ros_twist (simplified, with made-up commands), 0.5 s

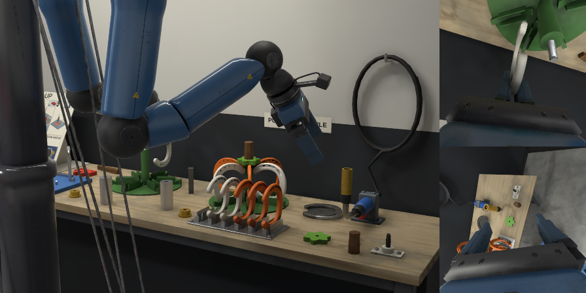R 419 -301 270, 55 -14 -83, -68 -66 -34, 94. L 566 487 143, 51 19 -84, -42 91 -5, 13. Base. Camera -567 -1189 544, 62 76 -21, 77 -63 -1

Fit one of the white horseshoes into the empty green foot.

right_twist: {linear: {x: 0.000, y: 0.001, z: 0.000}, angular: {x: 0.00, y: 0.00, z: 0.00}}
right_gripper: {position: 0.094}
left_twist: {linear: {x: 0.011, y: 0.055, z: -0.025}, angular: {x: 0.04, y: 0.13, z: -0.16}}
left_gripper: {position: 0.000}
cmd_vel: {linear: {x: 0.000, y: 0.000}, angular: {z: 0.000}}
